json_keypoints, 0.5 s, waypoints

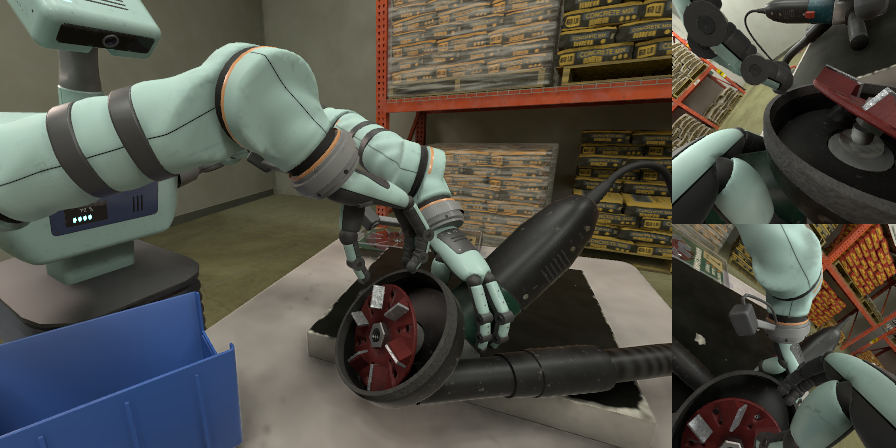R 708 18 924, 7 9 -99, 59 80 12, 40, tips 12 14 104, 17 68 105, 3 66 105. L 774 84 837, 7 -7 -100, -87 48 -9, 56, tips -1 -6 103, 20 -73 106, 4 -75 106. Camera 857 -287 1066, -54 79 -27, 83 56 -3
{"right": {"points": [699.6, 7.0, 1042.8, 690.4, -5.9, 920.1, 725.6, 42.1, 927.0], "thumb": [11.6, 14.2, 103.9], "index": [16.6, 67.7, 104.8], "middle": [3.2, 65.7, 105.3]}, "left": {"points": [766.3, 92.5, 955.9, 741.4, 102.0, 833.0, 807.5, 66.0, 840.1], "thumb": [-0.9, -5.9, 102.6], "index": [19.6, -73.0, 105.7], "middle": [4.5, -75.3, 105.6]}}

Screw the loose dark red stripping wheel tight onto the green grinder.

{"right": {"points": [689.9, -6.7, 1048.7, 687.1, -9.8, 925.3, 721.1, 35.8, 937.0], "thumb": [12.6, 14.2, 104.9], "index": [17.2, 64.4, 105.5], "middle": [3.4, 65.1, 105.5]}, "left": {"points": [765.5, 96.3, 950.9, 746.8, 100.2, 828.6, 799.9, 71.3, 834.7], "thumb": [11.5, -52.8, 89.7], "index": [17.6, -43.9, 100.4], "middle": [4.0, -57.5, 102.6]}}
